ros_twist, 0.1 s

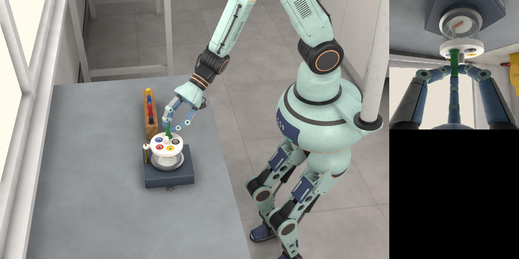R 512 -4 177, 75 27 -60, 0 91 41, 12, tips 0 -14 147, 13 8 147, -11 7 146. Base. Camera 866 1035 1109, -30 -69 -66, -92 39 0

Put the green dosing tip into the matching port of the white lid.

twist: {linear: {x: 0.000, y: 0.000, z: 0.000}, angular: {x: 0.00, y: 0.00, z: 0.00}}
gripper: {position: 0.000}
thumb: {thumb_x: 0.000, thumb_y: 0.000, thumb_z: 0.000}
index: {index_x: 0.000, index_y: 0.000, index_z: 0.000}
middle: {middle_x: 0.000, middle_y: 0.000, middle_z: 0.000}
cmd_vel: {linear: {x: 0.000, y: 0.000}, angular: {z: 0.00}}
